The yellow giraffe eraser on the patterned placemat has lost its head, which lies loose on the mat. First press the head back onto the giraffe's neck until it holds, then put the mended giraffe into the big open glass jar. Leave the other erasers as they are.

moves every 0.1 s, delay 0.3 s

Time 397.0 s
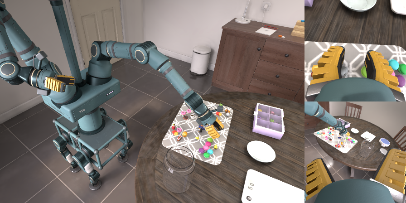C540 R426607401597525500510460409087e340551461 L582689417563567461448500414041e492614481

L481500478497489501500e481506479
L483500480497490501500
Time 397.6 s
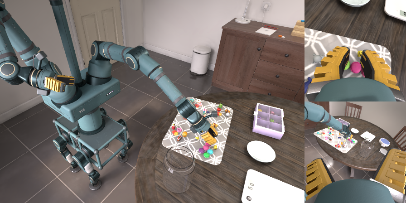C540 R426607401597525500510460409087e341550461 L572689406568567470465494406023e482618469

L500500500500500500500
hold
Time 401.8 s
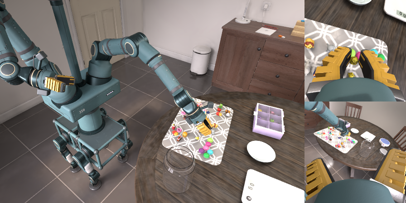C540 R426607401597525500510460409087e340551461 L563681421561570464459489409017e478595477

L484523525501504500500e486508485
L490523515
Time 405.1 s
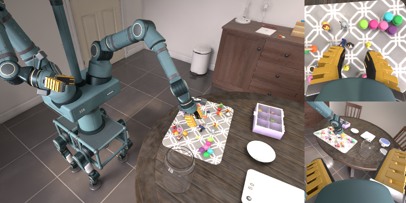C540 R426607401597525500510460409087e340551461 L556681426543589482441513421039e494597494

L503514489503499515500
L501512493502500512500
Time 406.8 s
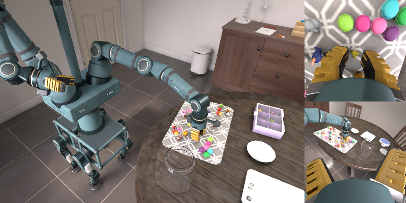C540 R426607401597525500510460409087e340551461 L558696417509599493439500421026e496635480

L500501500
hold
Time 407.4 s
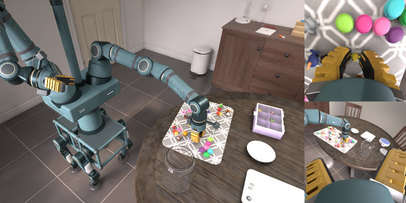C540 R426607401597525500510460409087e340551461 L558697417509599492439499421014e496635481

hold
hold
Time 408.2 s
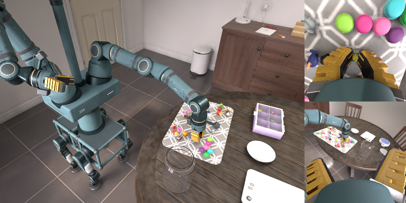C540 R426607401597525500510460409087e340551461 L558697417509599492439499421010e496635481

L499497500
hold
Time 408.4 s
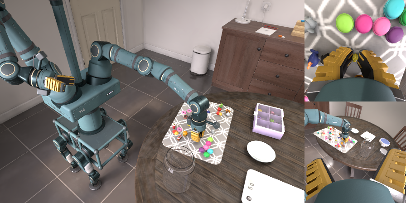C540 R426607401597525500510460409087e340551461 L558697417509599492439499421010e496634481

hold
hold
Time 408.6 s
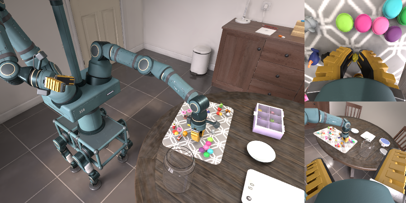C540 R426607401597525500510460409087e340551461 L558696417510599492439499421010e496633482

L500498500
L500496500
L500492501
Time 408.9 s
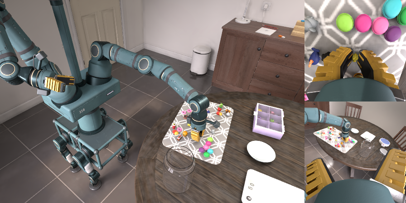C540 R426607401597525500510460409087e340551461 L558696417509599492439499421010e496633482

L499489502501501500500
L499485505501506500500
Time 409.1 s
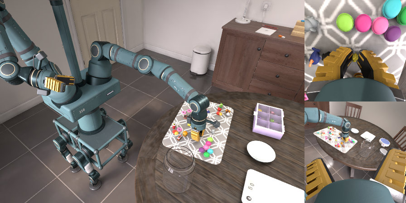C540 R426607401597525500510460409087e340551461 L558695417509599492439499421010e496633482

L498483508501513500500
L498482512501522500500
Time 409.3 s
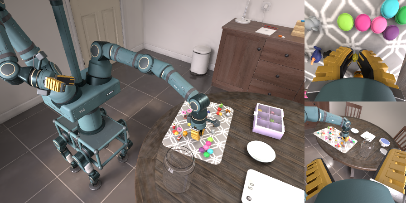C540 R426607401597525500510460409087e340551461 L558693418509599492439500421010e497630482

L496485514502528501500
L495488517502533501500
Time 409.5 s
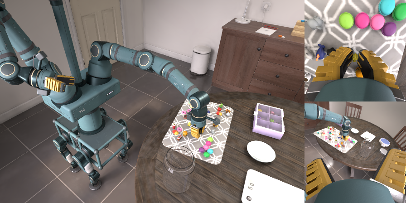C540 R426607401597525500510460409087e340551461 L558689419509599492431501427010e498625485

L495491518502536501500
L495493520502539501500
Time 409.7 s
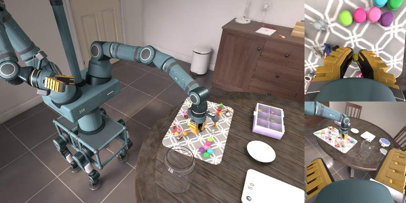C540 R426607401597525500510460409087e340551461 L556685423506599492415501448010e500620490

L494495520501539501500
L494497520500537501500
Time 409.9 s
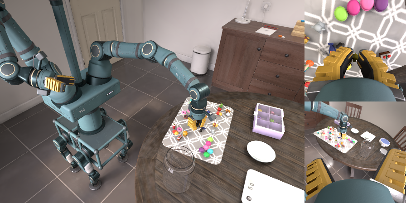C540 R426607401597525500510460409087e340551461 L556683426504600492406501467010e502616495

L495498520500535501500
L495500517500529501500e505493517
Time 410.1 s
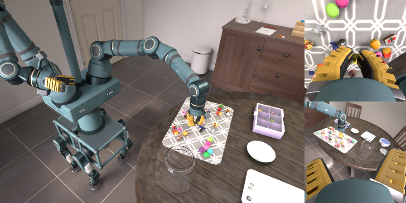C540 R426607401597525500510460409087e340551461 L554682430501600492400501496010e504614500

L496501515500522501500e503494514
L496502512499516501500e503496512
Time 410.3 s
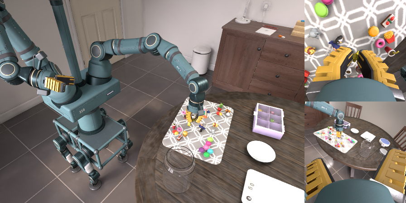C540 R426607401597525500510460409087e340551461 L553682435499600492403501523010e506612505

L498502509499511501500
L499502505500506501500
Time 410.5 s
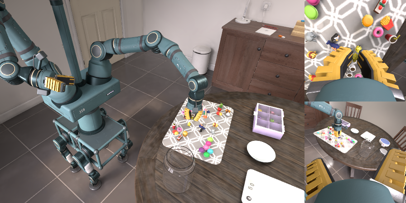C540 R426607401597525500510460409087e340551461 L552682438497600492408500539010e507610508

L499503503500503500500
hold
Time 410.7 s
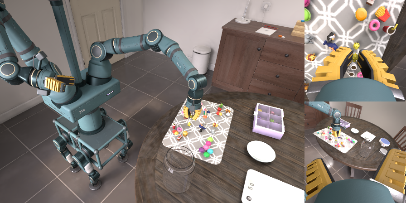C540 R426607401597525500510460409087e340551461 L552683440496600492412500547010e507610511

hold
hold
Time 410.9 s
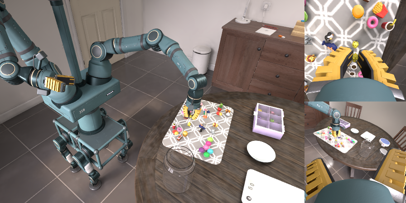C540 R426607401597525500510460409087e340551461 L551683441495600492413500550010e507610511

hold
L500503499
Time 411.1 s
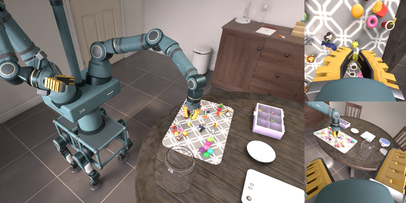C540 R426607401597525500510460409087e340551461 L551683441495600492413500550010e507610511

L499506499
L499510498
L499513499
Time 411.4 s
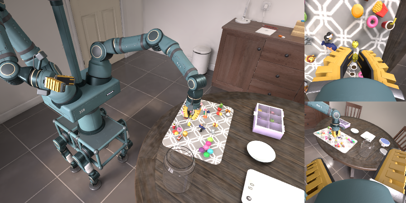C540 R426607401597525500510460409087e340551461 L551684441495600492413500550010e507610511

L500513499
L500511499
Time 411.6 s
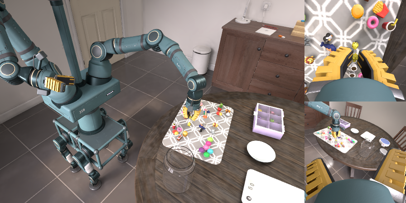C540 R426607401597525500510460409087e340551461 L551686440495600492413500550010e508611511

L500507499
L500505500
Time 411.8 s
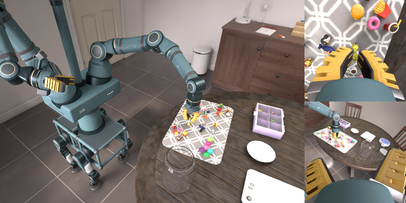C540 R426607401597525500510460409087e340551461 L551689440495600492413500550010e508613510

L500503501
L500502500
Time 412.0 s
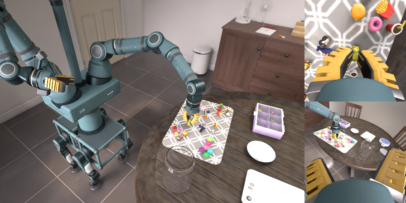C540 R426607401597525500510460409087e340551461 L551691440495600492413500550010e508614510

L500502500
L500502500
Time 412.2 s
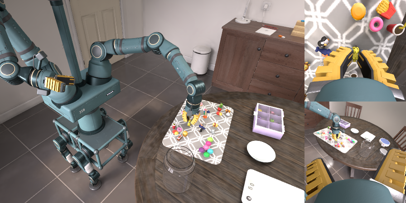C540 R426607401597525500510460409087e340551461 L551691440495600492413500550010e508614510

L500502500
L500502500
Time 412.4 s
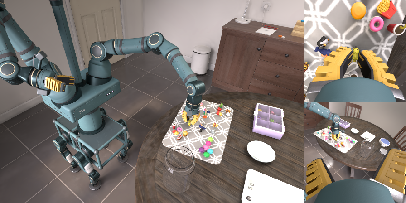C540 R426607401597525500510460409087e340551461 L551691440495600492413500550010e508614510

hold
hold
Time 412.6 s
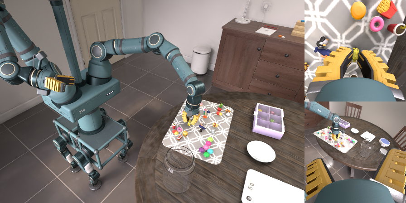C540 R426607401597525500510460409087e340551461 L551692440495600492413500550010e508615510

L500502500500500500508
hold
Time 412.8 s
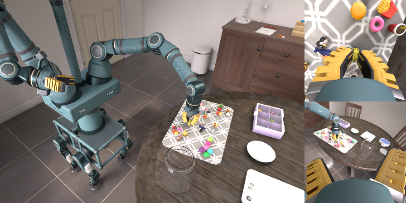C540 R426607401597525500510460409087e340551461 L551692440495600492413500550010e508615510

hold
hold
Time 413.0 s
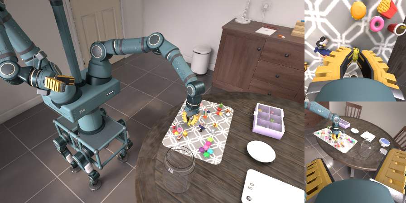C540 R426607401597525500510460409087e340551461 L551692440496600492413500550010e508615510

hold
hold
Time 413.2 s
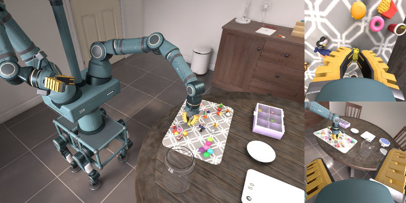C540 R426607401597525500510460409087e340551461 L551692440496600492413500550014e508615510

L500498500501500500500
L500496500503500499500
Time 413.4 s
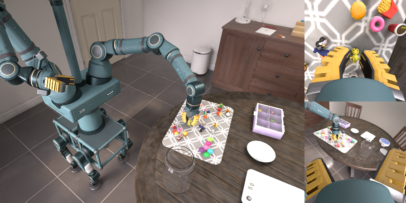C540 R426607401597525500510460409087e340551461 L551692440495600492413500550020e508615510

L500494500504500497500
L501493501505500496500
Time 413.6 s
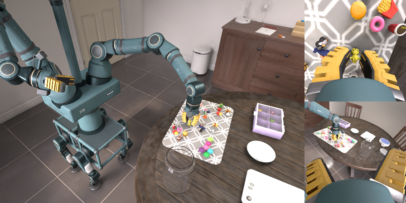C540 R426607401597525500510460409087e340551461 L551692440495600492413500550020e508615510

L501493501505500497500
hold
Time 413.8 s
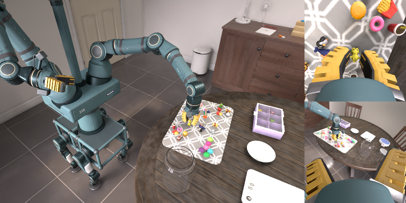C540 R426607401597525500510460409087e340551461 L551691440498600496413500550020e508614509

L500499501
L500500501501500500500
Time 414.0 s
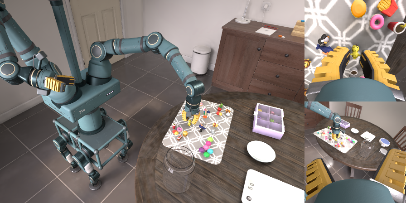C540 R426607401597525500510460409087e340551461 L551689440500600499413500550020e507613507

L500500500501500500479
hold
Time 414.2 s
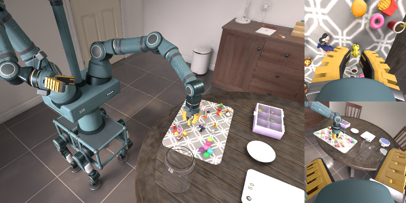C540 R426607401597525500510460409087e340551461 L551689441500600500413500550020e507612507

hold
hold
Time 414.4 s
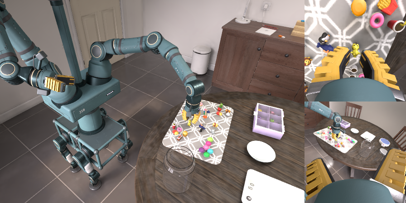C540 R426607401597525500510460409087e340551461 L551689441500600500413500550020e507612507

hold
hold
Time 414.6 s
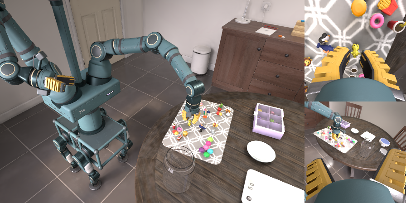C540 R426607401597525500510460409087e340551461 L551689441500600500413500550020e507612507

hold
hold
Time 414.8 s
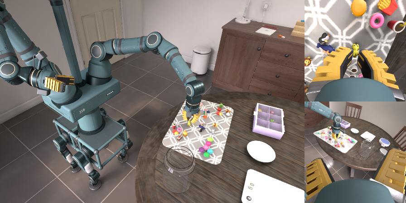C540 R426607401597525500510460409087e340551461 L551689441500600500413500550000e507612507

L500501500
L500504500
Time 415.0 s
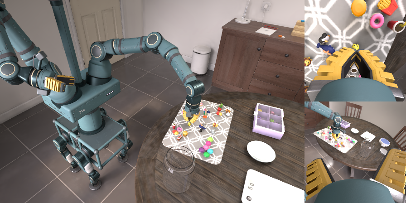C540 R426607401597525500510460409087e340551461 L551689441500600500413500550000e507612507

L500506500
L500507500
L500508500
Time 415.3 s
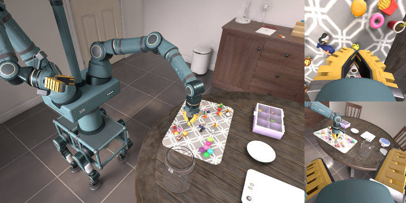C540 R426607401597525500510460409087e340551461 L551690441500600500413500550000e507613507

L500508501
hold
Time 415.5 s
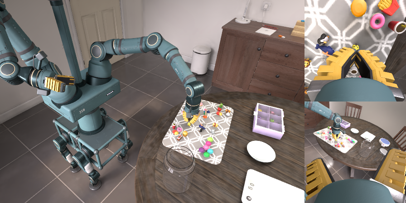C540 R426607401597525500510460409087e340551461 L551690441500600500413500550000e507613506

hold
L500508500
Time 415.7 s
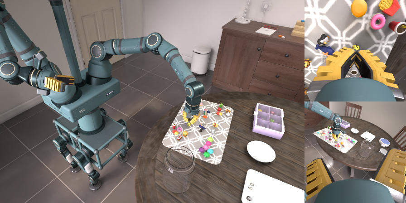C540 R426607401597524500510460409087e340551461 L551691440500600500413500550000e507614506

hold
L499508501
